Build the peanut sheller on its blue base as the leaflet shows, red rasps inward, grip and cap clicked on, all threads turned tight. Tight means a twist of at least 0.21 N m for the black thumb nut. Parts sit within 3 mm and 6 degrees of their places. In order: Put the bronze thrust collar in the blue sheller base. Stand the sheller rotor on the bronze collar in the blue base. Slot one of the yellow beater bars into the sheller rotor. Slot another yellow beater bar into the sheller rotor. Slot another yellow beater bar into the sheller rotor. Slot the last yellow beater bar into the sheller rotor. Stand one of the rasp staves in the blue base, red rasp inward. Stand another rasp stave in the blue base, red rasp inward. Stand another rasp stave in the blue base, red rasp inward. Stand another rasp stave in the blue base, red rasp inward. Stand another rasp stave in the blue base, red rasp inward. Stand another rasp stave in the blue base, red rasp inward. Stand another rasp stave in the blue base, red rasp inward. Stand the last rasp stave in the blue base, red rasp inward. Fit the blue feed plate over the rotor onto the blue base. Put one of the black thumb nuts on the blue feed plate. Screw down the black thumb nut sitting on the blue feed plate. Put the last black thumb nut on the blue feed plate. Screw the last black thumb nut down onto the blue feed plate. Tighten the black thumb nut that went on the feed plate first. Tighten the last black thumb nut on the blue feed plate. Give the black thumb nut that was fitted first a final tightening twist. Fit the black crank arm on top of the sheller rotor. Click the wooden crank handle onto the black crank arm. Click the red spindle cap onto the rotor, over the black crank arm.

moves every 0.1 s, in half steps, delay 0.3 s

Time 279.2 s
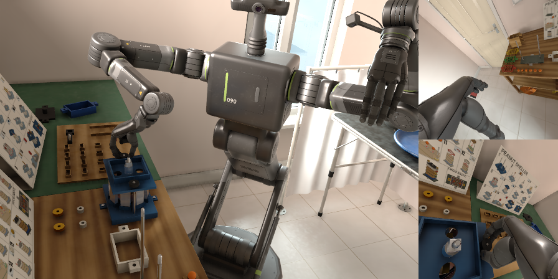C528 R444671530499600501402499520020t514529624i524564625m505563625r490541557l478541552e419601580 L596585459500600500540500591096t515512623i521394624m504394625r487393622l472396602e644600502

Rt500499500i500501500m500501500l500500501
Rt500499500i500501500l500499501
Rt500499500i500502500m500502500
Rt500499500i500502500m500502500
Rt500495500i500506500m500507500r500499502l501500501
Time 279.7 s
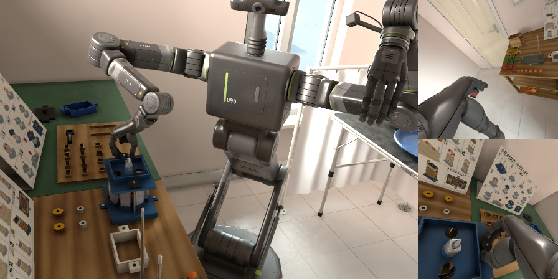C528 R444670530499600501402499520023t514527624i524565625m505564626r490541557l478541552e419601580 L596584459500600500540500591096t515512623i521394624m504394625r487393622l472396602e644600502

Rt501494499i500506500m501507499r500500504
Ri500504500r500499503l501498503
Rt501499500i500501500m501502500r500501505l500499505
Rl500499504
Rr500500504l500500503
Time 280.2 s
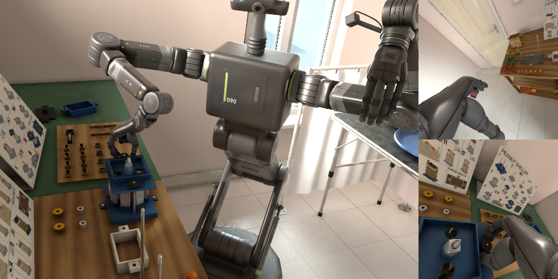C528 R444670530499600501402499520035t514522624i524572625m505571625r490541559l478541553e419601580 L596584459500600500540500591096t515512623i521394624m504394625r487393622l472396602e644600502

R498498501500494500500r500500502
R498500501499458498500r500500502l501500502
R499500503499418498500r500500502e478494565
R499498504500396500500
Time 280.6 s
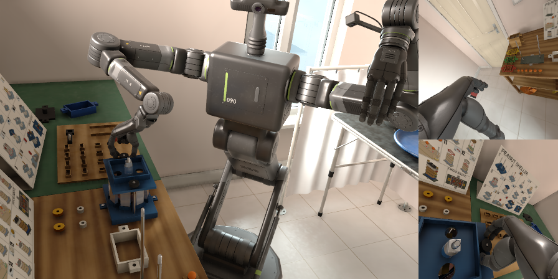C528 R444670530499600501402499520036t515521624i524572625m506572626r490541564l478539558e419601580 L596584459500600500540500591096t515512623i521394624m504394625r487393622l472396602e644600502

R499498504500398500500m501500500
R499498504500432500500
R501498502498472501500
hold
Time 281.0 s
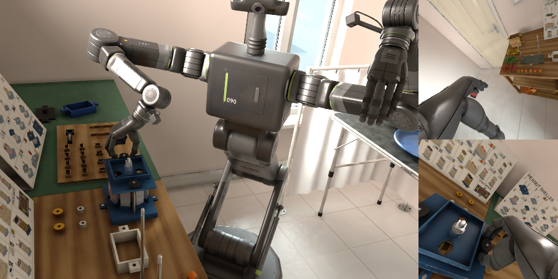C528 R444671530500600501406500465036t515522624i524572625m506572625r490541566l479539559e416600591 L596584459500600500540500591096t515512623i521394624m504394625r487393622l472396602e644600502

Rt500502500i500498500m500497500
Rt500505500i500496500m500495500
R499500503i500496500m500495500
Rt500504500i500496500m500495500
